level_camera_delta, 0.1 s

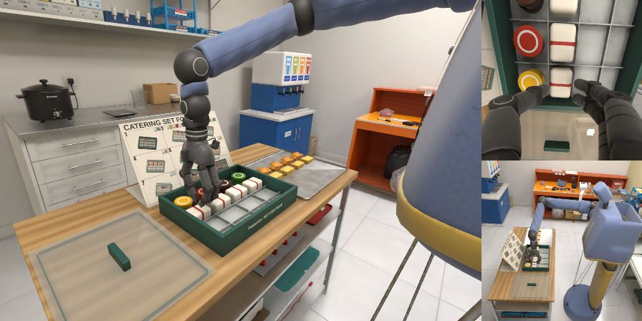R -116 373 645, -1 100 1, 74 1 -67, 43, tips 0 -34 176, 15 32 178, -15 32 178. Base. Camera 471, 1 37 93, 100 -3 0

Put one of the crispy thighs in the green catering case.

R524485532499501500507t500497500i500503500m500503500 B500500500
